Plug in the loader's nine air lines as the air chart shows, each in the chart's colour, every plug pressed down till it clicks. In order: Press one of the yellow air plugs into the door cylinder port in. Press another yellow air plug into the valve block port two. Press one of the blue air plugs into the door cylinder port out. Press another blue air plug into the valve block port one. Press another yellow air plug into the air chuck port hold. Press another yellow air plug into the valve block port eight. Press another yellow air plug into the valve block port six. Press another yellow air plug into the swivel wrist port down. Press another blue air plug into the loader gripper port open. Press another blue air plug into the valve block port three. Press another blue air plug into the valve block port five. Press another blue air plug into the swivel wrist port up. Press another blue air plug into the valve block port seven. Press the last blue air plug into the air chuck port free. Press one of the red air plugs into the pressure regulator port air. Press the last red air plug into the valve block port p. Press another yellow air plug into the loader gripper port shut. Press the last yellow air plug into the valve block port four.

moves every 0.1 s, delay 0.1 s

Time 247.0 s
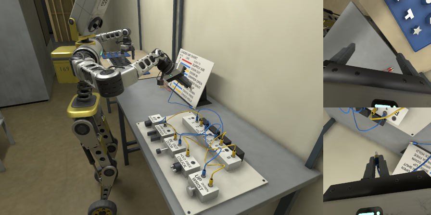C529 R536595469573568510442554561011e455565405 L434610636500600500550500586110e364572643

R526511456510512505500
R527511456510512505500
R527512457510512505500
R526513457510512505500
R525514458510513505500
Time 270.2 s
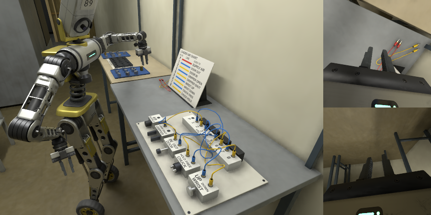C529 R381700428533581452582500557026e371609400 L471615628510599514589485544025e398569645

L528509516510515496500
L528509517510515497500
L527508517511515498500
L527508516511515498500
L528508516511515498500
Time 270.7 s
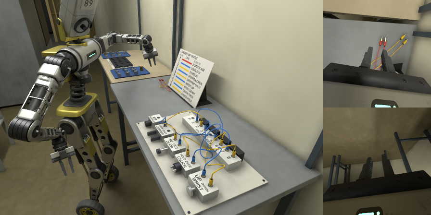C529 R381700428533581452582500557026e371609400 L485620636519594527596476516025e405568645

L528509517512515499500
L528509517512515499500
L528509516512515499500
L527509516513514500500
L527510516513513501500
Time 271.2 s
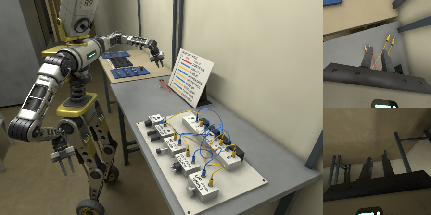C529 R381700428533581452582500557026e371609400 L500625645530587540595475482025e414568643

L527510516513513501500
L527511516513513501500e520500494
L526513516514513502500e521500493
L525516515514512502500e520502492
L523518513514512502500
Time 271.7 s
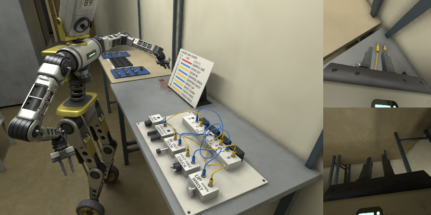C529 R381700428533581452582500557026e371609400 L515631654538576553588487454025e425568640

L518518511513510502500
L512520507510508502500
L506520504506505501500
L502517502503502501500
L500510500
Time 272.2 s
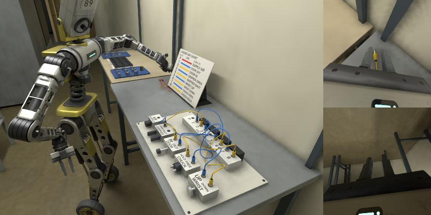C529 R381700428533581452582500557026e371609400 L522642659544567559580500440025e434572635

hold
hold
L500500500
L501502500
L502512500500501500500
L502522499
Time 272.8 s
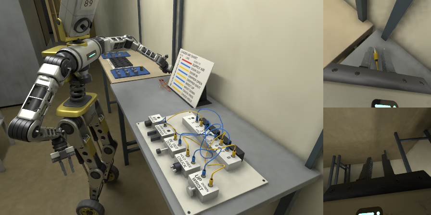C529 R381700428533581452582500557026e371609400 L522644658544567560580500440025e435573634

L501522499
L500515500
L500507500
L500502500
hold
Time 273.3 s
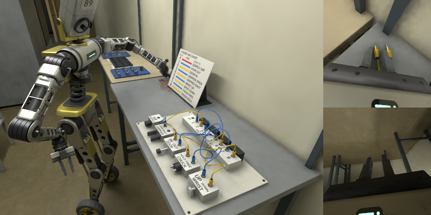C529 R381700428533581452582500557026e371609400 L523652658545567559580500440025e438576632

L500502500500501500476
hold
hold
hold
L500501500
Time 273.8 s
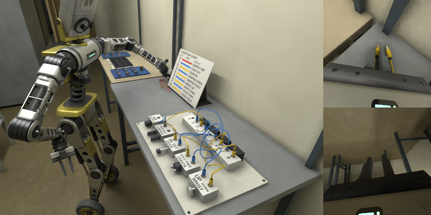C529 R381700428533581452582500557026e371609400 L523652658546567559579500439011e438576632

L500494500
L499483500
L498469498
L496463495
L497475496
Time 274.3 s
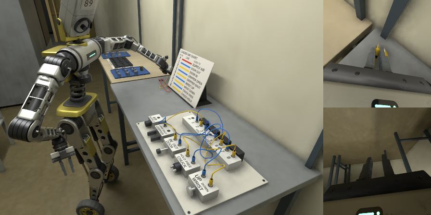C529 R381700428533581452582500557026e371609400 L522643657545567559579500439011e435573634

L499492499
hold
hold
hold
L496490493497501499500
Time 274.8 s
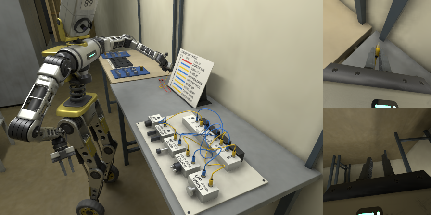C529 R381700428533581452582500557026e371609400 L522639657545567559579500439011e432571636

L491478486493504498500
L486468481490507497500
L484464477487508497500
L484460476485509497500
L485458476485509497500
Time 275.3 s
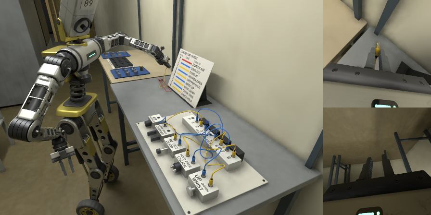C529 R381700428533581452582500557026e371609400 L515624647554573542572486432011e420568641

L486458478485509497500
L487457479485509497500
L487456480485509497500
L487455481485509497500
L488455481485510497500e490504500
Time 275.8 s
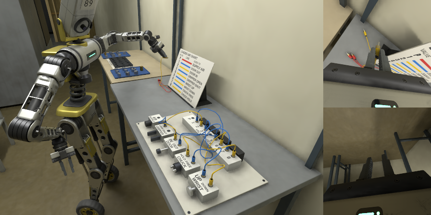C529 R381700428533581452582500557026e371609400 L507600636563577511559462429011e404568645

L489455482485510498500e495504499
L490454483484509498500e500501499
L490453483484509498500e504498499
L490453484485509498500
L491452485485509498500
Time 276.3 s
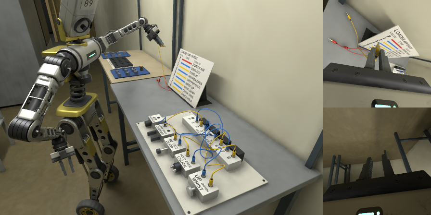C529 R381700428533581452582500557026e371609400 L501575626565573478545440434011e401569645

L491450487485510498500
L491449488485510498500
L494453490485509499500
L496453492485509499500
L496452493485510499500
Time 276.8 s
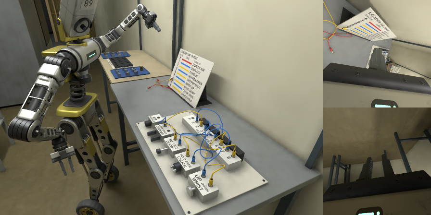C529 R381700428533581452582500557026e371609400 L497546620559558445531420449000e411562643

L496452494486509499500
L497458495488508500500
L498464496490507500500e516480492
L499473497492505499500
L499480498495503499500
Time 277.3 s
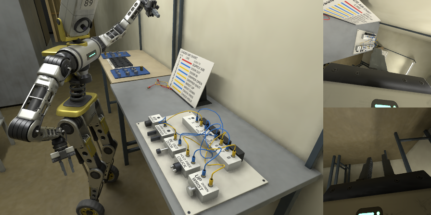C529 R381700428533581452582500557026e371609400 L495525617551545426524411462000e420554640

L499490499
L500497499
hold
hold
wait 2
L499507499498499505524
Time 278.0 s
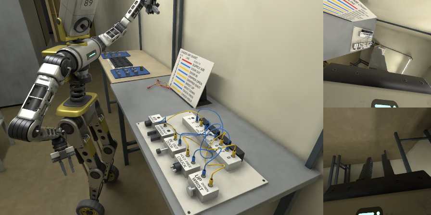C529 R381700428533581452582500557026e371609400 L495522617550542424523409464000e422551639

L498515498496498509500
L497518498494497513500
L497517498493496516500
L497517497493495517500
L497518497494495517500
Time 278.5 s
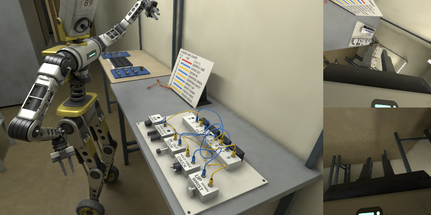C529 R381700428533581452582500557026e371609400 L494530616544545423544414475024e420555640

L496518498494495517500
L496518498494495517500
L497518497494495517500
L497518498495495517500
L497517497495494517500
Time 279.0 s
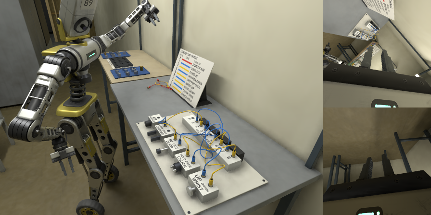C529 R381700428533581452582500557026e371609400 L492539614537549421569429488024e418558641

L497517497495494517500
L497518498496494517500
L497518498496494517500
L497518497496494517500
L497518497496494517500
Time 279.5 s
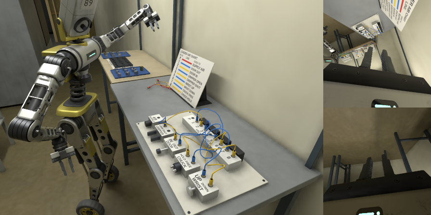C529 R381700428533581452582500557026e371609400 L490548613530553421589455503024e416560642

L497517498497494517500
L496518498497494517500
L496518497497493517500
L497517497498493517500
L497517498498493517500
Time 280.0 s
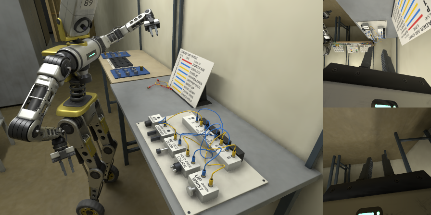C529 R381700428533581452582500557026e371609400 L488558611522557420598486517024e415562643

L497518498498493518500
L497518498498493518500
L497517497499493517500
L497518497499493517500
L497518498499493517500
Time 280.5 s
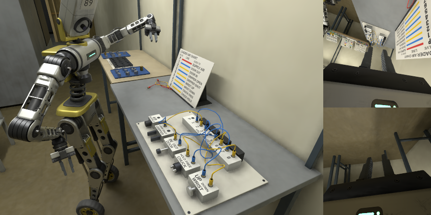C529 R381700428533581452582500557026e371609400 L487568610513560421593520530024e414563643

L497518498500493517500
L497517497501492517500
L497518497501492517500
L497518498500492516500
L497518498501492516500
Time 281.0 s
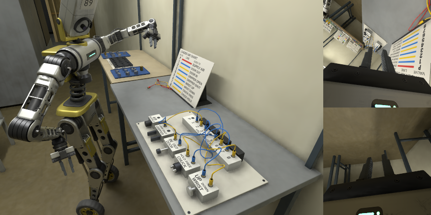C529 R381700428533581452582500557026e371609400 L485579608503563422575550544024e414564643

L497517497501492517500
L497517497501492517500
L497518497502492517500
L496518498503492517500
L497517498503492516500
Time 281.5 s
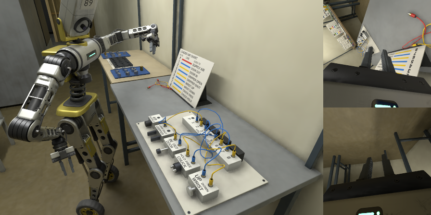C529 R381700428533581452582500557026e371609400 L483588607496564424550568554024e415565643

L497517497503492516500
L497518497503492516500
L497518498503492516500
L497518498503491516500
Re500500499 L497517497504491516500e504497499
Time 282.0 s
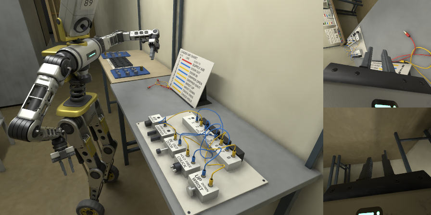C529 R381700428533581452582500557026e371609400 L482597606487566426519575564024e417566642

L497517497505492516500
L497516497505491516500
L496519498505491516500
L496518498505492515500
L497518498505491515500
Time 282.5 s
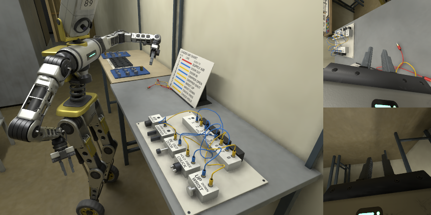C529 R381700428533581452582500557026e371609400 L479608604478567429481568571024e420565641

L497517497506491516500
L497518497506491516500
L497518497506491515500
L497517497507492514500
L496517497507492515500
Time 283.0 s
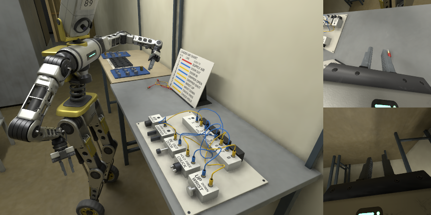C529 R381700428533581452582500557026e371609400 L478617603470567432454552572024e423566640

L496518497507491515500
L497518497508491514500
L497518498508491514500
L497517498508491514500
L497517498509492514500
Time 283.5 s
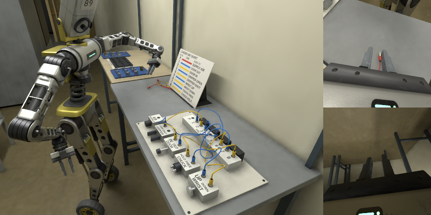C529 R381700428533581452582500557026e371609400 L476627601462567436431526568024e428568638

L498517498508493512500e512500495
L499516499506494510500
L500516500504495506500
L500516500503497503500
L500510500
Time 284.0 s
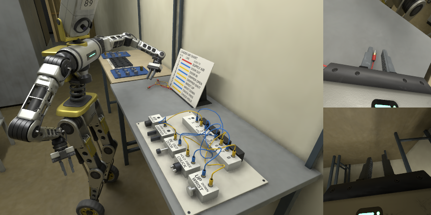C529 R381700428533581452582500557026e371609400 L475636601457567439420502560024e434569635

hold
hold
hold
L499514497500499500500
L499527495500497500500
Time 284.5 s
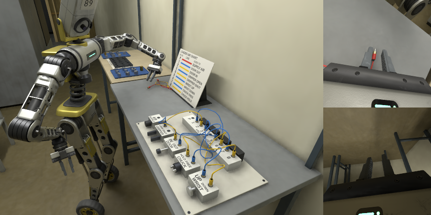C529 R381700428533581452582500557026e371609400 L475639600457567440419501559024e434570635

L499527497
L500520499
L500516500500500500500
L500513500
L500507500
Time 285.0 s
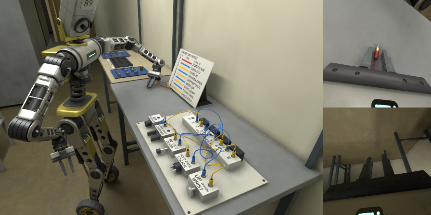C529 R381700428533581452582500557026e371609400 L475652599458567439418500557024e438574632

L500502500
L500502500500500500476
hold
hold
hold
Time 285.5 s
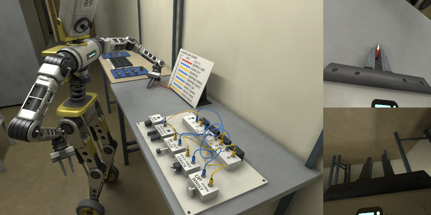C529 R381700428533581452582500557026e371609400 L475652599457566438418500557011e438575632

L501497499
L501489499
L501476501
L502464505
L503468505
